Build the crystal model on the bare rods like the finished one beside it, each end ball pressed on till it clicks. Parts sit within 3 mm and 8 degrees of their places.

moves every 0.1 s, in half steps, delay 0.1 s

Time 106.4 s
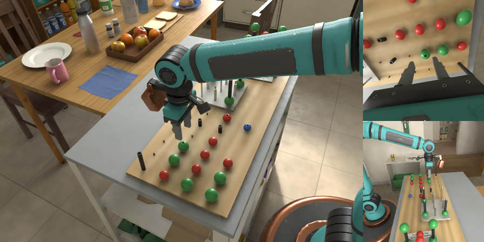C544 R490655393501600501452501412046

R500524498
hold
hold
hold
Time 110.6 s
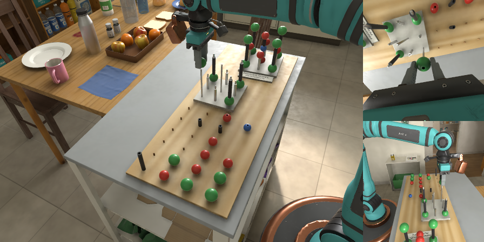C544 R508632454500600500452500412034

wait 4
R500496496
hold
hold
hold
R502508498
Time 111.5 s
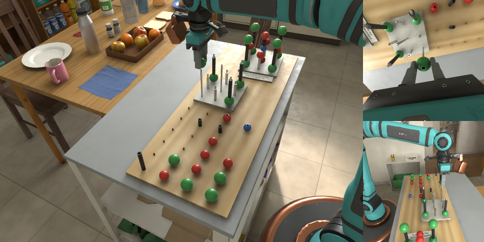C544 R508632453500600500452500412034

R502520500
R502536500
R502548500
R502568498
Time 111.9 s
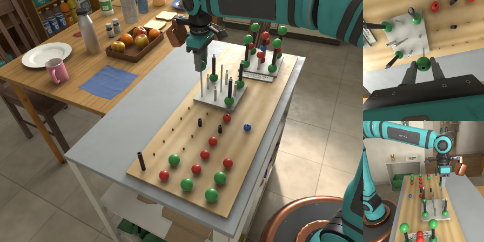C544 R508637454500600500452500412034

R500584498
R500588496
R500582498
R502562496
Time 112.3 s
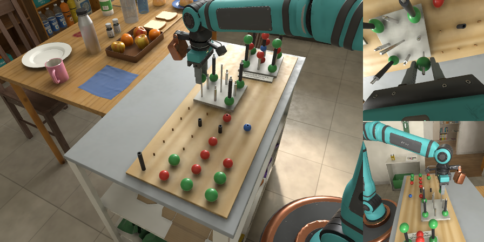C544 R508651454500600500452500412034

R502542498
hold
hold
hold
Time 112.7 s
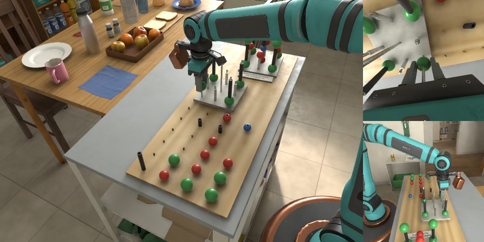C544 R508657454500600500452500412034

hold
R502498498500500500512
hold
hold
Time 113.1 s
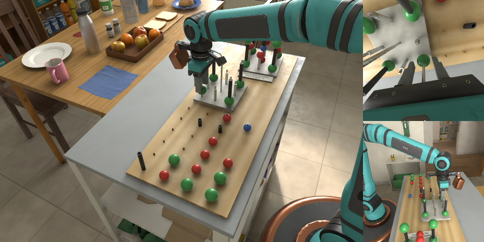C544 R508657454500600500452500412046

hold
R500494498
R500480498
R500460498
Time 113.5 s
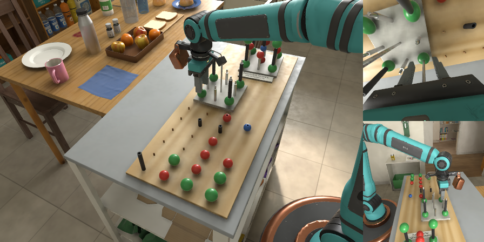C544 R508656454500600500452500412046

R500430496
R500406496
R500390494
R495390486
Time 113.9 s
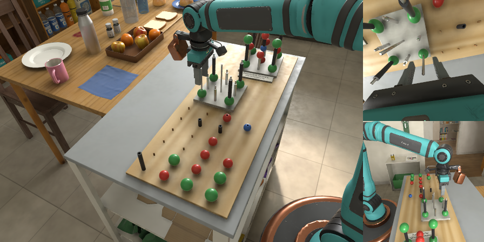C544 R508643453500600500452500412046

R480400461
R461416432500500500477
R446434404
R435452389
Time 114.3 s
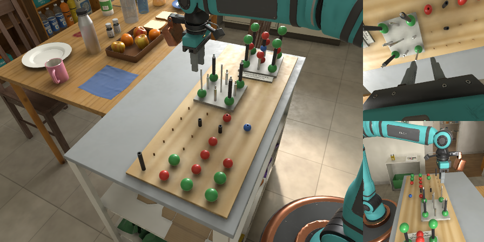C544 R503629445500600500452500412023

R432466381
R430474379
R430480377
R430486377
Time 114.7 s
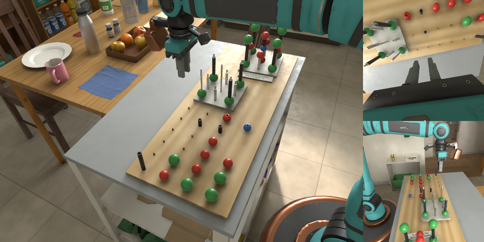C544 R491624426500600501452501412023

R430490377
R428492377
R428494377
R428498377
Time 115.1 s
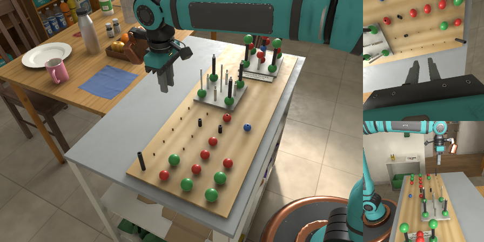C544 R478622406500600501452501412023

R430504377
R430516381
R435540389
R441564401
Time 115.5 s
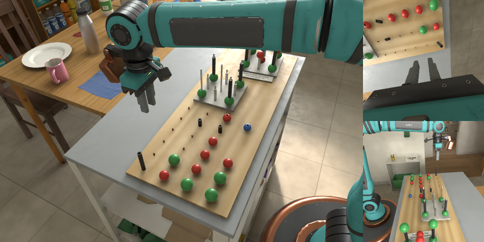C544 R466625386500600501452501412023

R456588422
R469600445
R483598469
R491584482
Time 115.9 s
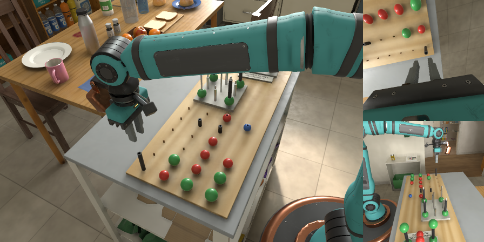C544 R460640376500600500452501412023

R498562492
R502540496
R502522500
hold
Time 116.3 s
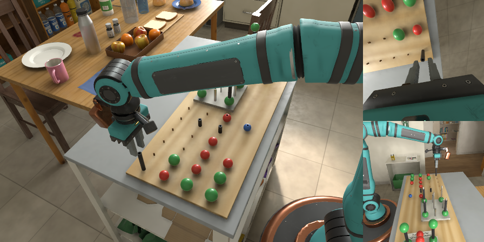C544 R459649374500600500452500412023

hold
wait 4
R504498502
hold
hold
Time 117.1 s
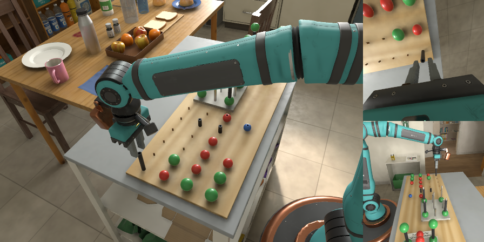C544 R459650375500600500452500412023

R502496502
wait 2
R502498500
R502506500
R502518500
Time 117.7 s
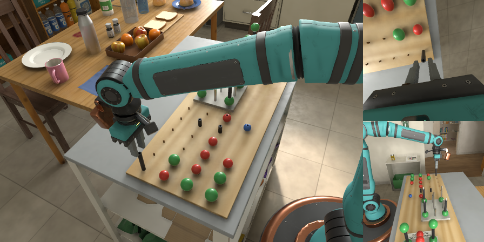C544 R459650375500600500452500412023

R502534500
R502546500
R502546500
R502538500
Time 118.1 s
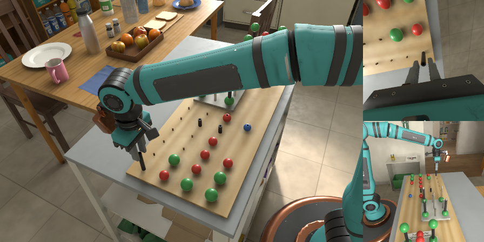C544 R459657375500600500452500412023

R502524500
hold
hold
hold
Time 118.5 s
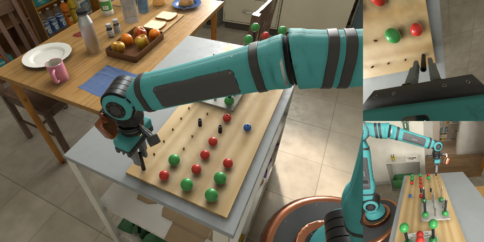C544 R459660375500600500452500412023

R502498500500500500477
hold
hold
hold
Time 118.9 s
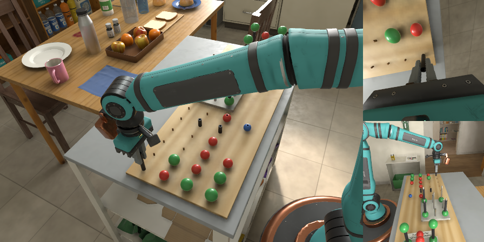C544 R459660375500600500452500412012

R502494500
R502480500
R502460500
R504428506
R509402512
